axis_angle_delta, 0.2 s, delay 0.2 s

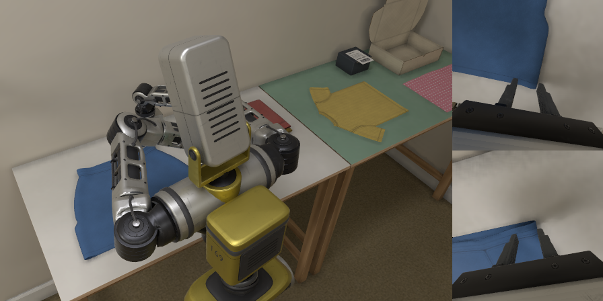R 588 -112 46, 0 0 -100, -11 -99 0, 40. L 251 -163 43, 0 0 -100, -11 -99 0, 40. Base. Camera -497 449 1100, 56 -48 -67, -63 -78 4

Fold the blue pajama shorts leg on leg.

right position: 0.0 0.2 -0.9; rotation: 0.14 0.04 -0.99 0.2
left position: -0.1 0.1 -0.8
base: 0.0 0.0 0.0
